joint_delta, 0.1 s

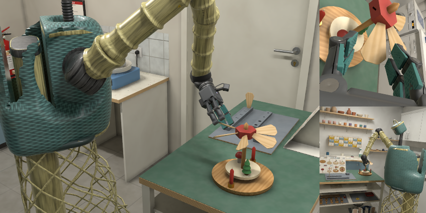R joints 139 28 17 132 86 89 -53, 539 -415 1073, 1 -84 -54, -76 -36 55, 62. Torso joints 718. Base. Camera -107 -1533 1667, 31 87 -39, 94 -34 -2

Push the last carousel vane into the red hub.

R495504554478525482559500 B500500500
